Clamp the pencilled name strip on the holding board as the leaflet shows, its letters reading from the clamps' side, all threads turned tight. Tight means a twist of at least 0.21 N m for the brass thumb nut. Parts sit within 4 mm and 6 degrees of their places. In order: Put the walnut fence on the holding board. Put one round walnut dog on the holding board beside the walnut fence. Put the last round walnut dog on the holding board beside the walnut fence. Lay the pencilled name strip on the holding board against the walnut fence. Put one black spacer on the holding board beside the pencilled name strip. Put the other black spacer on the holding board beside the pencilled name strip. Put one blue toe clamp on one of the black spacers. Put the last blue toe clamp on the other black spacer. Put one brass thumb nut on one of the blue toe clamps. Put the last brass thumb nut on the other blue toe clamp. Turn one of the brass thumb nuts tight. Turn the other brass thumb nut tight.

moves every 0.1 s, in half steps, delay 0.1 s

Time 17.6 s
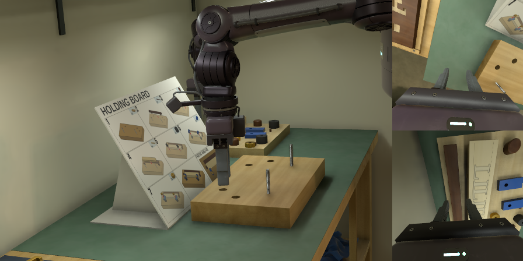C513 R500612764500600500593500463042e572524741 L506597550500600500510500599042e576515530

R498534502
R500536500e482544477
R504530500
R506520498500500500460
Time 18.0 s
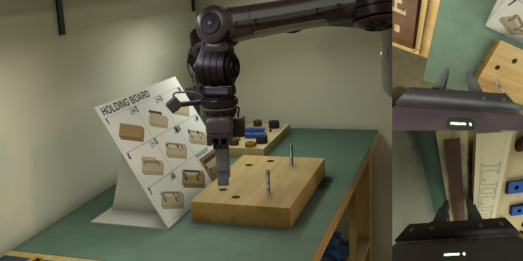C513 R499620764500600500593500463042e569530738 L506597550500600500510500599042e576515530

R506508500502500500460
R506502500502502500460
hold
hold
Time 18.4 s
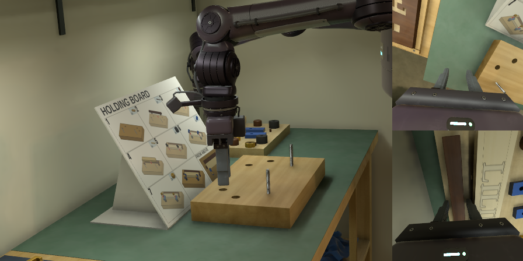C513 R499622765500600501593500463040e568533737 L506597550500600500510500599042e576515530

R508498497498500500467
hold
hold
R506498498500500502500
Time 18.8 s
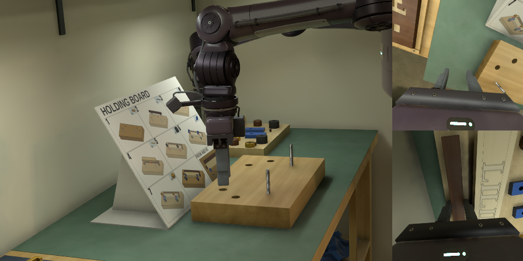C513 R499621764500600500593500463030e568533737 L506597550500600500510500599042e576515530

R506492498
R506484500
R506472500
R506464498
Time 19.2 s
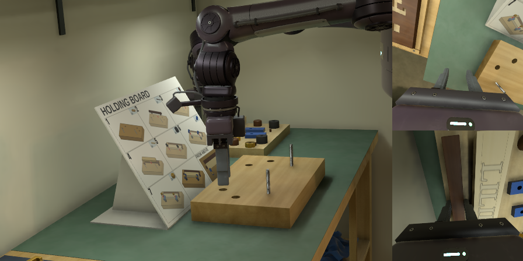C513 R499619764500600500593500463030e569531738 L506597550500600500510500599042e576515530

R506458498
R510454499
R526448506
R547448513
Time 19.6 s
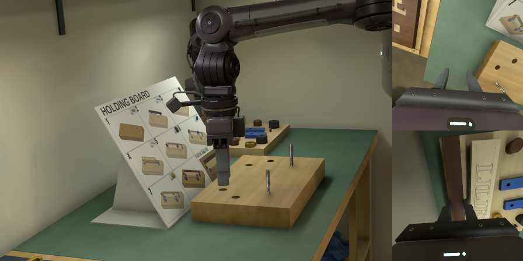C513 R500610764500600500593501463030e570526739 L506597550500600500510500599042e576515530

R574464521500498498500
R592482526
R594492522498498500500
R585498506498496500500e574490551
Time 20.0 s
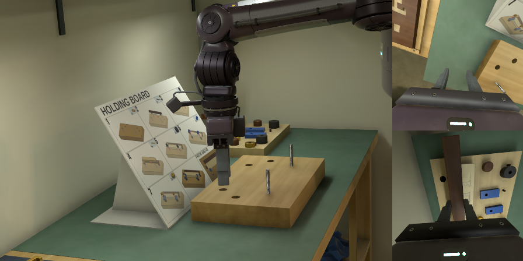C513 R516604769500600501593500464030e585518755 L506597550500600500510500599042e576515530

R560500474
R538498441
R520496410
R507498393500498500500
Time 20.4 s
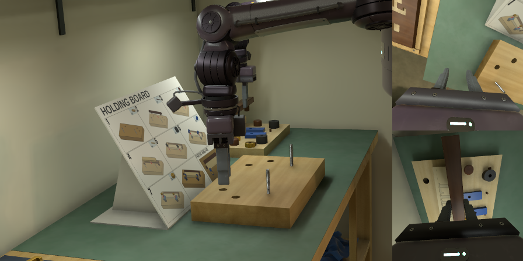C513 R527604762500600500594500465030e599517764 L506597550500600500510500599042e576515530

R502500388
R502500386e466490478
R502500386498498500500
R502500388
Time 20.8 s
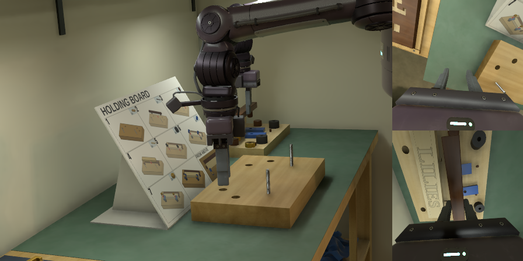C513 R527604737500600501594501466030e596516762 L506597550500600500510500599042e576515530

R502502388
R502502388500498500500e445492456
R500500388e444478446
R500500386498498500500e444478438
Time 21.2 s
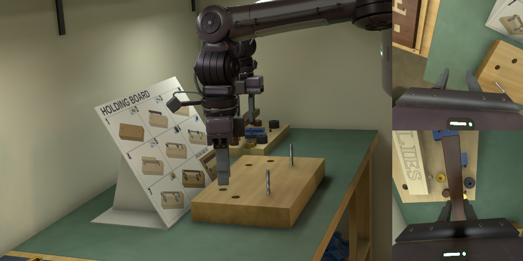C513 R528605712500600501595500467030e587515755 L506597550500600500510500599042e576515530

R496502388e443490434
R492504390e443500430
R488504391500502500500e443506424
R486504391e446508418
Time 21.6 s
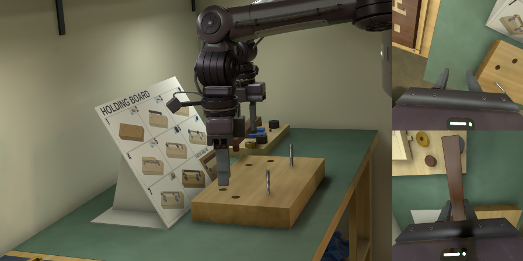C513 R526606687500600501595500468030e575512741 L506597550500600500510500599042e576515530

R484504389498502500500e452510411
R484504391498504502500e460510409
R485504393
R485502393498502500500
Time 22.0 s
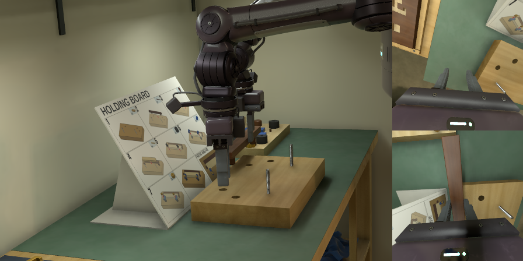C513 R522607662500600501594500465030e564513722 L506597550500600500510500599042e576515530

R485504395498502500500e482500391
R487504399500502502500e492496388
R488500415500502502500
R491502432
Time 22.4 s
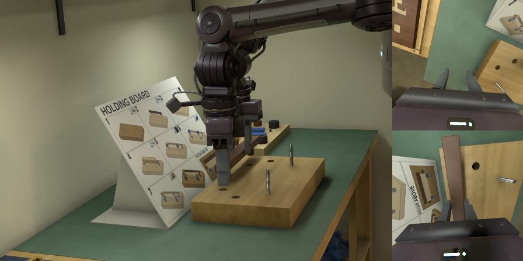C513 R519608638500600501593500464030e560514699 L506597550500600500510500599042e576515530

R495500454
R498500472
R499498488
R502498498
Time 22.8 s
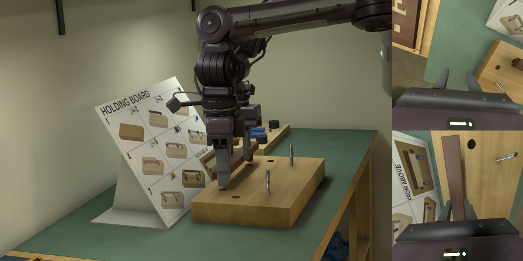C513 R517609629500600500593500464030e561517687 L506597550500600500510500599042e576515530

hold
hold
R504498502500502500500
hold
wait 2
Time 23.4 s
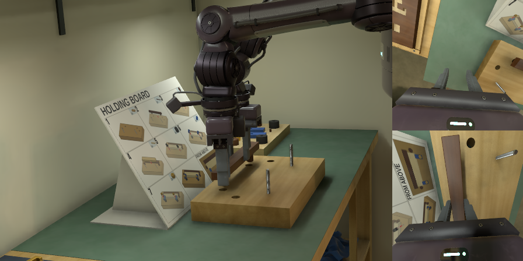C513 R517609629500600500593500463030e561517686 L506597550500600500510500599042e576515530

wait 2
R500496502
R498496502
R500498502
R502502502
R504506502
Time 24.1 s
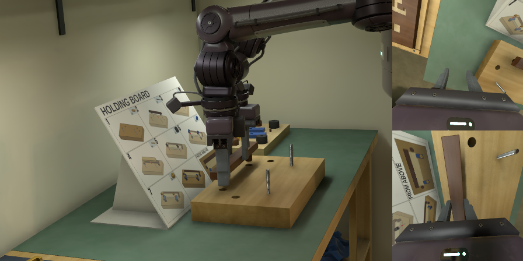C513 R516609629500600500593500463030e561517685 L506597550500600500510500599042e576515530

R504512502
R504518502
R502522502
R502524502
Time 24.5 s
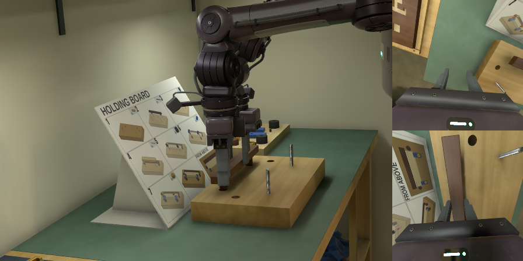C513 R517612628500600500593500463030e561519685 L506597550500600500510500599042e576515530

R504522504
R504514504
R504508504
hold
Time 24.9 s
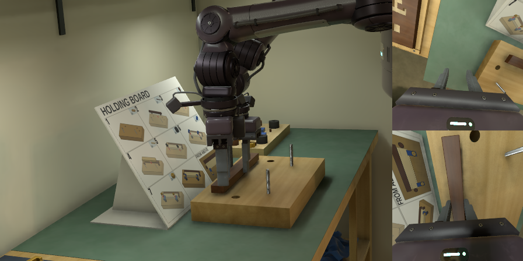C513 R517617629500600500593500463030e560522685 L506597550500600500510500599042e576515530

R502500502
hold
hold
R504498502498500500511
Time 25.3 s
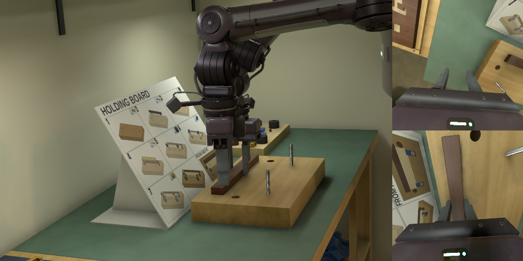C513 R517617628500600501593500463030e560522684 L506597550500600500510500599042e576515530

hold
hold
hold
hold
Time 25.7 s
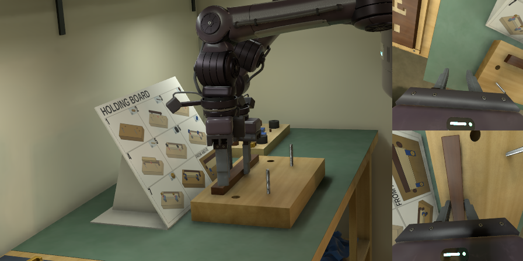C513 R517617628500600500593500463040e560522684 L506597550500600500510500599042e576515530

hold
hold
R502494502
R502488502
R502482502
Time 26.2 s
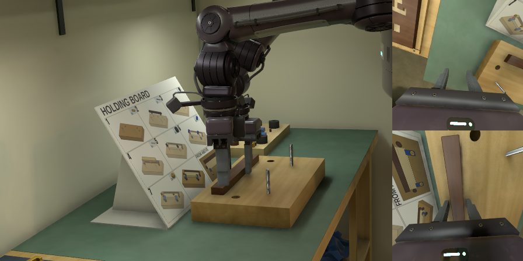C513 R517617628500600500593500463041e560522685 L506597550500600500510500599042e576515530

R504476506
R505472514500502500500
R506474528500504500500
R512484553500506500500e497484546
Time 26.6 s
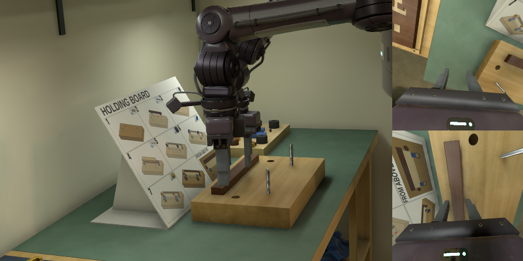C513 R517612629500600500593500462041e560519687 L506597550500600500510500599042e576515530

R516494581500510500500e499482574
R517498601500514500500
R520498611500516500500
R518498613500516500500
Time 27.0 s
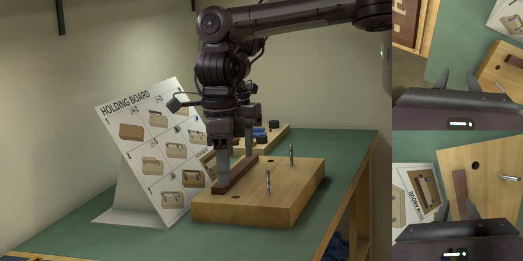C513 R519610645500600500589500455041e560515703 L506597550500600500510500599042e576515530

R518498611500516500500
R520498611500514500500e528494582
R520498611500514500500e536492582
R518498613500516500500e539494575
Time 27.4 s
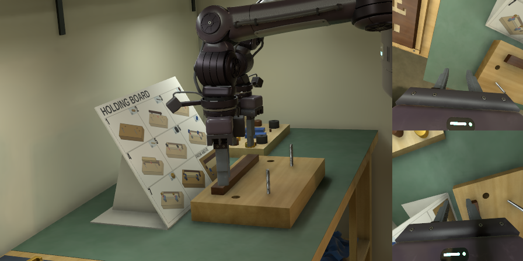C513 R522610670499600500584500445041e565514726 L506597550500600500510500599042e576515530

R518500613502516498500
R514500613502516498500
R510498612500514500500
R506500614500514500500
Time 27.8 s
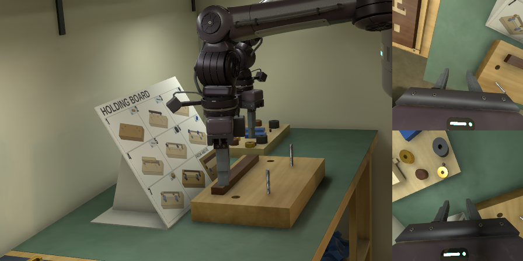C513 R525610695500600500576500435041e575514743 L506597550500600500510500599042e576515530

R504502614500514500500e541504543
R502500614500516500500e541502537
R502498612500516500500e536506532
R504500612502514500500e532510528
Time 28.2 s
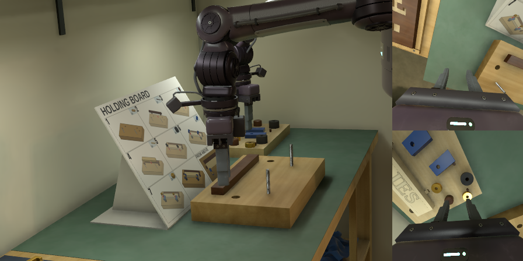C513 R525610720500600500568500427041e586515755 L506597550500600500510500599042e576515530

R504500610502514500500e528508522
R503502608500514500500e521506517
R503500602500514500500
R502500588502512500500
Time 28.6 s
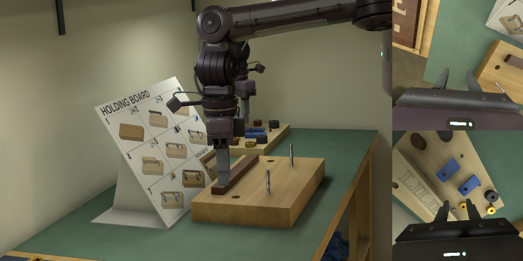C513 R526611744500600499560499420041e594516761 L506597550500600500510500599042e576515530

R503500570502510500500
R503500548500506502500
R502500530500504502500
R501498516
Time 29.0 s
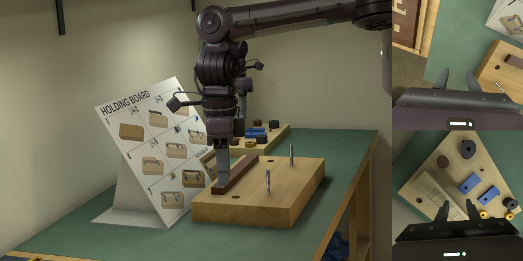C513 R526611760500600499554500416041e597518763 L506597550500600500510500599042e576515530

hold
hold
hold
hold
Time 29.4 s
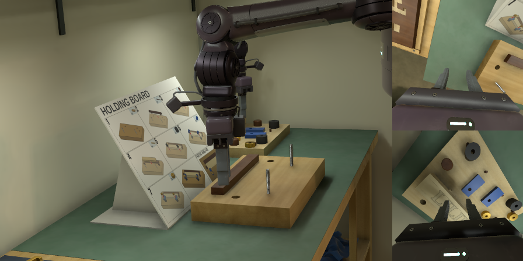C513 R525611762500600500553500415041e597518763 L506597550500600500510500599042e576515530

hold
R500498498
hold
R502498500
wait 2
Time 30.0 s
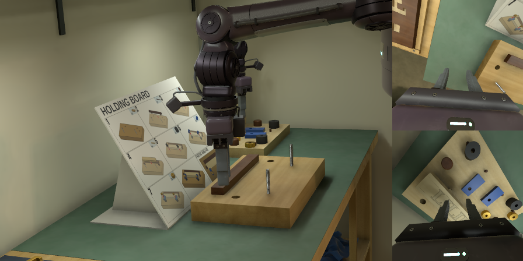C513 R525611762500600500553500415041e596518763 L506597550500600500510500599042e576515530

B500501499
B503507496
B507518490
B512531482
R497496490 B516542476
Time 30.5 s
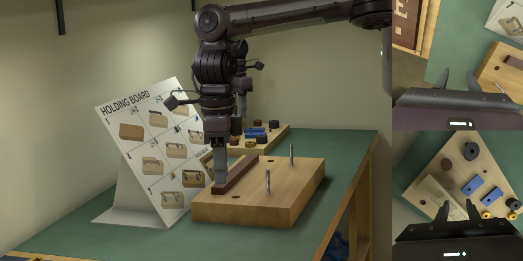C513 R526611762499600499552500415041e596518760 L503596550500600499512501599042e572515528

B519550472
B521555469
B522556468
B522554469
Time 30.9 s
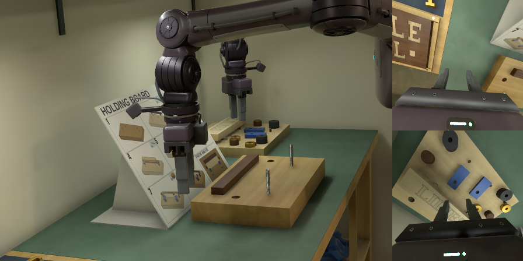C513 R525611750500600500545500411041e596518744 L485597540500600500520500598042e553515514

B520549472
B516541476
B512531482
B507519489
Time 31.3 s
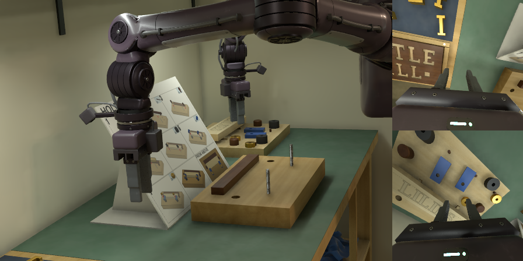C513 R523611739500600500537500407041e594518727 L465597534500600500528500596042e531515502

B503507495
hold
hold
hold
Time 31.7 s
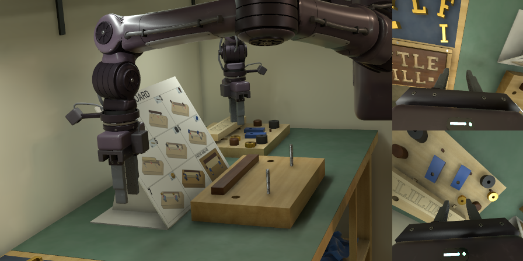C513 R524611737500600500535500406041e594518723 L461597534500600500530500595042e526514500

hold
hold
hold
hold
